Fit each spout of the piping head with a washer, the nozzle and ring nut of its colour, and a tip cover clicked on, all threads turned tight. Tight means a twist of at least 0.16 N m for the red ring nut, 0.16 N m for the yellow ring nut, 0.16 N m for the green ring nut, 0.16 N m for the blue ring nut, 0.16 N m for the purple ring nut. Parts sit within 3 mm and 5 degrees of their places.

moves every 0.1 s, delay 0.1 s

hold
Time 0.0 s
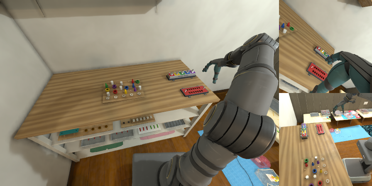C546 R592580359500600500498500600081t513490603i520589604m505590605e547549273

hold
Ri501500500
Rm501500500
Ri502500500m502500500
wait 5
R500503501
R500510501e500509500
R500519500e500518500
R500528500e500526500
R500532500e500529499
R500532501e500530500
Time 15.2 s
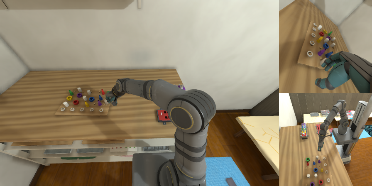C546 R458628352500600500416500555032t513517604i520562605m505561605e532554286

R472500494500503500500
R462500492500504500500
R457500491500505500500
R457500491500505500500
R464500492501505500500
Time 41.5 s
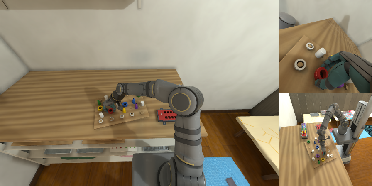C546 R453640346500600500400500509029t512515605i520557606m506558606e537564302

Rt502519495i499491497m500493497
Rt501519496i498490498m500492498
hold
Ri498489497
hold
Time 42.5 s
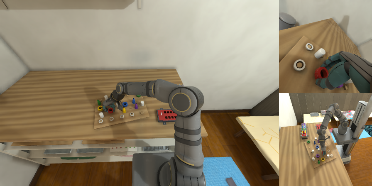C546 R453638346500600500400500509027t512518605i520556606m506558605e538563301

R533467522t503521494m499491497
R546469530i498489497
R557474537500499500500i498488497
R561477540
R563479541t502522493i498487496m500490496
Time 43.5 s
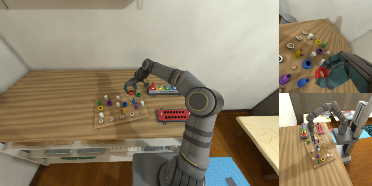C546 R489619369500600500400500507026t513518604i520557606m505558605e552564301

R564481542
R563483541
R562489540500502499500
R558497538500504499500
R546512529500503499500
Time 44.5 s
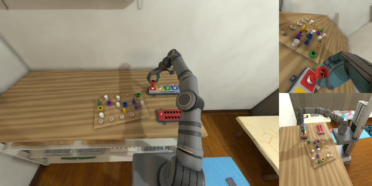C546 R525620392500600500400500506026t513519604i520557606m505558605e553586317

R500503500
hold
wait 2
R500500500
R500501500t501524492i498486495
R500503501
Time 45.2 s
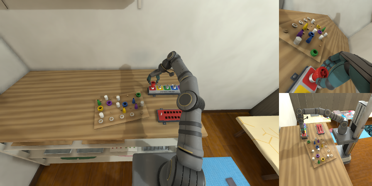C546 R525622393500600500400500505026t513519604i520557606m505558605e554586317

R500505501
R500506500
R500507500
R501507500
R501507500
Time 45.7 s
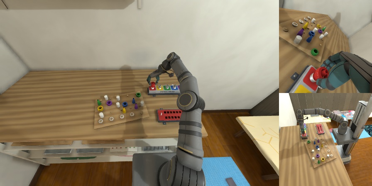C546 R525624393500600500400500505026t511519604i521556605m505558605e554586317

R501507500
R501505500
R500504500
Rt504524493
R500502500
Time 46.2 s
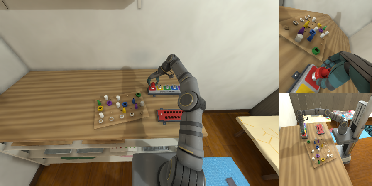C546 R525626393500600500400500505026t511519604i521556605m505558605e555586317

R500503500
R500505500
R500499500
hold
hold
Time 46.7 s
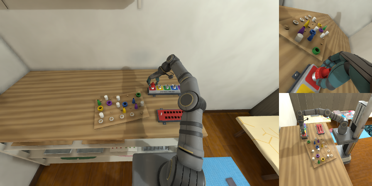C546 R525627393500600500400500505026t511518604i521556605m505558605e555586317

hold
Rt505525492
hold
hold
R501500499
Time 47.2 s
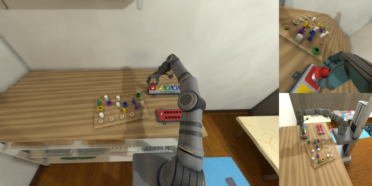C546 R525627393500600500400500505026t512518604i521556605m505557605e555586317

hold
R502500499
hold
R501500501
hold
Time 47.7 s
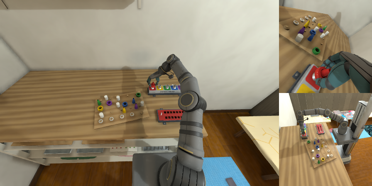C546 R525627393500600500400500505026t513518604i521556605m505557605e555586317

R500500501
R499500501
R498500500
R498500499
R499500498
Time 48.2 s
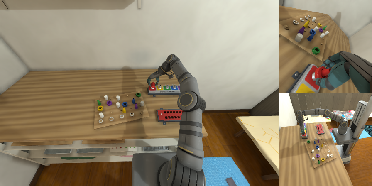C546 R525627393500600500400500505026t513518604i521556605m505557605e555587317

R501500498
R502499498
R503499499t502525492m501490496
R502499500
R502500502
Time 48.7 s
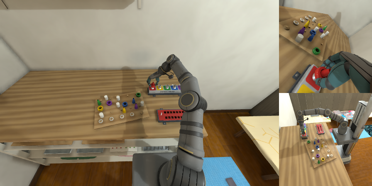C546 R525627392500600500400500505026t513518604i521556605m505557605e556585316

hold
R500500503
R499500502
R497500501
R498500500
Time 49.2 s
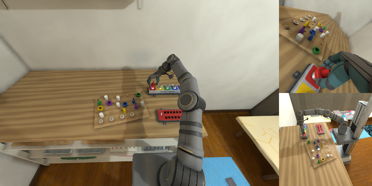C546 R525627393500600500400500505026t512518604i521556605m506558605e555587317

R500500499
R501500498
hold
hold
hold
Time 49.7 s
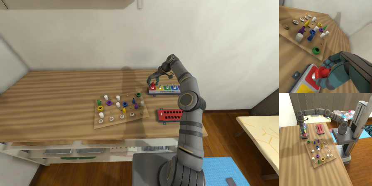C546 R525627393500600500400500505026t512518604i521556605m506558605e555586317

hold
R501501500
R501503500
R501505500
R500507500
R500506500
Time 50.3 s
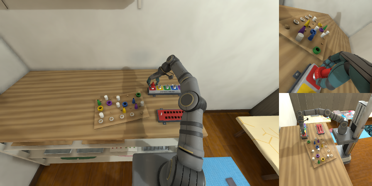C546 R525628393500600500400500505026t512518604i521556605m506558605e556586317

Rt504525492i497486496
R500500500
hold
hold
hold
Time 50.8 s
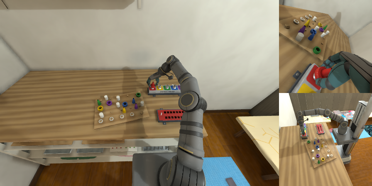C546 R525628393500600500400500505026t512518604i520556605m506558605e556586317

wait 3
R500500501
hold
hold
R499500501
R499500500
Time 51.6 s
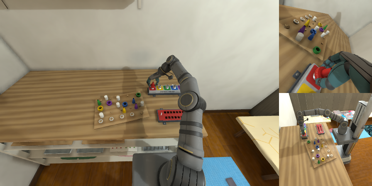C546 R525628393500600500400500505026t513518604i520556605m506558605e555586317

R499499498
R500500497
R502500497
R503501498
R504501499
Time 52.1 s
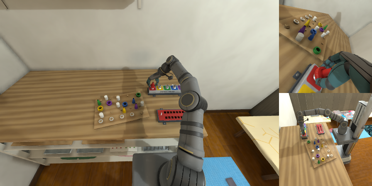C546 R525629393500600500400500505026t512518604i520556605m506558605e556586316

R502501500
R501501501
hold
hold
hold
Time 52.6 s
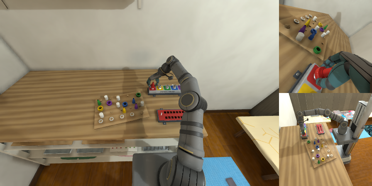C546 R525629393500600500400500505026t512519604i520556606m506558605e556586316

hold
hold
R501501500
R501502500
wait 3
R501502501500507500500t505523493i498487496m499490497
R502502502500517500500t505522493
R501501502500535499500t505521494m499491497
R501502501500550499500t503521494
R501502500500562499500t502520494i497487496
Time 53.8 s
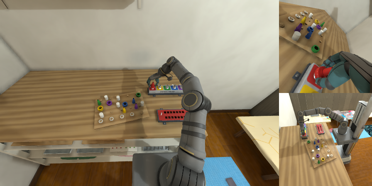C546 R525629393500600500402500519026t514519604i521557606m505558605e558582314

R502502500500567500500
R502503499500569500500t500520495i498488497m500493498
R502503499500570500500
R502503499500570500500m501493498
R502502499501570500500
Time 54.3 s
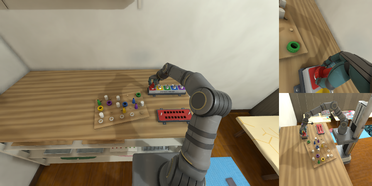C546 R525629393501600499449502586026t513519604i520557606m505558605e552562298

R502501500501570500500
R502501500501570500500
R502501500501570499500
R502501500501570498500
R501501500501571497500
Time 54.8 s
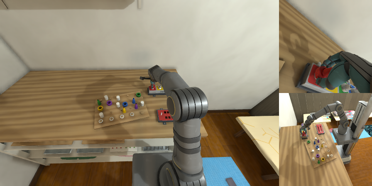C546 R525629393498600499545502589026t513519604i521557606m506559605e528560296

R501501500500571497500
R501501500500570498500
R500501500500566498500t502516496i498491497m500494498
R500501499500549499500t501507499i499497499m500498499
R499501498499527499500t501500500i500501500m500501500
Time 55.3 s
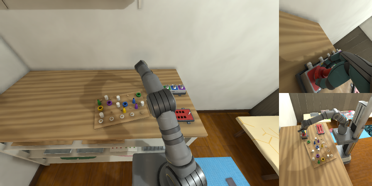C546 R526629394499600500596501528027t512517605i521556606m506558605e518573307

R499501498499495499500t502500500i500502500m500502500
R500501499499468499500t502499500i500503500m500502500
R500500499499447500500t501499500i500503500m500503500
R500500498500436500500t500496500i500506500m500505500
R500500498500430500500i500507500m500504500
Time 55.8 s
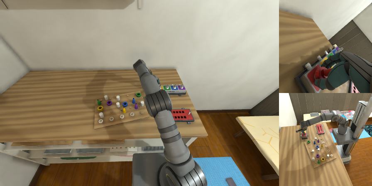C546 R526630394500600500595500530032t513515605i521559606m506561605e518573307

R499500498500428500500t500497500i499505500
R499500498500428500500t499500500
R499500499500428501500t500502500
R500500500501429501500i500499500
R501499501501430501500
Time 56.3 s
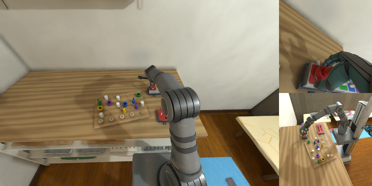C546 R525630393500600498533502594040t513512605i520565606m506564605e530558294

R502498502502430501500e565512513
R501496502502429502500
R501495502502428503500
R501494502501428504500t500501500i500498500
R502495502501429504500t500505500i500494500m500495500
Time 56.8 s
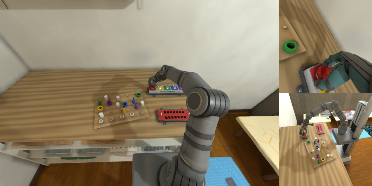C546 R525631393503600498444503583038t513514605i520564606m506565605e552562299

R502497502500431503500
R503500501500441502500t500502500i500494500
R502501499500460501500t500499499i500494499m500495500
Ri500498499m500495500
R502501498
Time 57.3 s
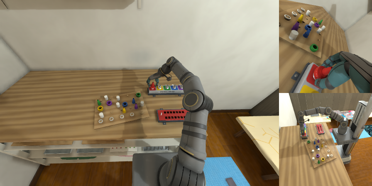C546 R525629394500600501401500514031t513516605i520559606m506559605e557583315

R502501499499498500500t500505500i499497500m500499500
Rt500512499i499493499m499496498
Rt501519497i499489498m499493497
Rt501518496i499488497m499491497
R501500500500509500500t502519495i499487496m500490496
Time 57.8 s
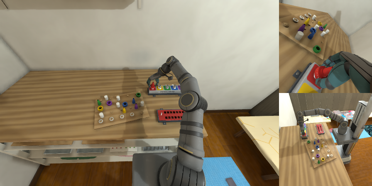C546 R525630393500600500400500507027t513518604i520558606m505558605e556586316

R501500500500527500500t502518495
R501500499500546500500m500490497
R501500499500561500500
R502501499500568500500
R502501499500572500500
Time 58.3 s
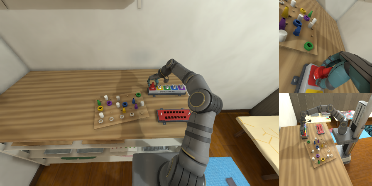C546 R525630393501600500413501549027t512517604i521557605m505557605e559575308

R502502498500573500500
R502501498500573500500
R502501498501573501500t505519495m500491497
R501500499501573501500
R501499499502574501500
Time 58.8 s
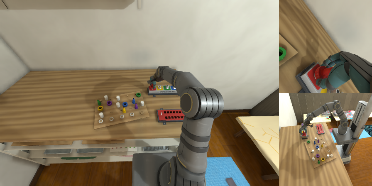C546 R525630393501600498489502599027t511518604i521557605m505558605e543559295

R501499500502574500500
R500499500502574498500
R500499500501574498500
R500499500501573497500
R499499500501571498500
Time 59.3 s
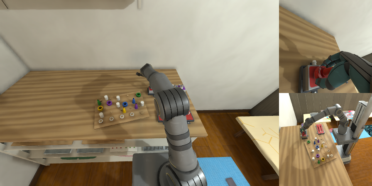C546 R526630393498600499574502567027t513518604i521557605m506557605e524562298

R499499500501566498500t503515497i498491498m499494498
R499499500501548499500t501506499i499497499m500498499
R499500499500525499500t501500500i500501500m500501500
R499499499500493500500t500499500i500502500m500502500
R500500499500466500500t501499500i500502500m500502500
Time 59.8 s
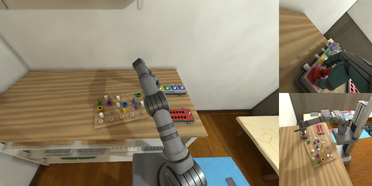C546 R526630393500600500600500506030t512516604i521558605m506558605e517581312

R500499499500446500500t501498500i500502500m500502500e514445460
R500500499500435500500t500496500i500506500m500505500
R499500498500430500500t500497500m500505500
R499500498500428500500t500499500i499504500
R499500498500428501500t500501500i499501500
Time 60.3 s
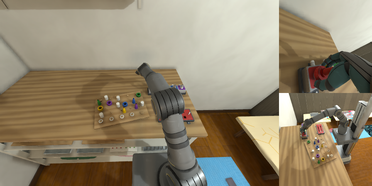C546 R526630393500600499571501570039t513513604i521564605m505564605e522565300

R500500499500428501500
R500499500501429501500
R501499501502430501500
R501498502502430501500
R502496502502430502500
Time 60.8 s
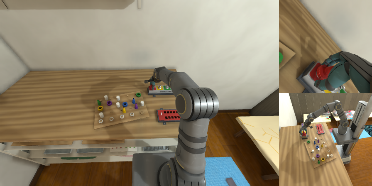C546 R525631392501600498486503599039t513514604i520565605m505565605e539558294

R501495502501428503500
R502495502501428503500t500501500i500499500m500499500
R502496502500429503500t500505500i500495500m500495500
R503498502500431503500
R503500500500443503500t500505500i500495500m500495500
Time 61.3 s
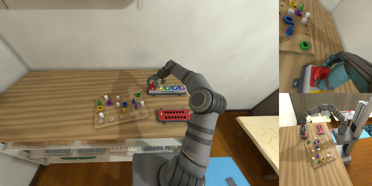C546 R525629393502600500412502547034t513516604i520562605m505563605e558570305

R503501499500463502500t499499500i500495500m500495500
Ri500497500m500495500
R501501499499493500500t500504499m500498499
Rt501512498i499495499m500495498
Rt501519495i499492497m500492496
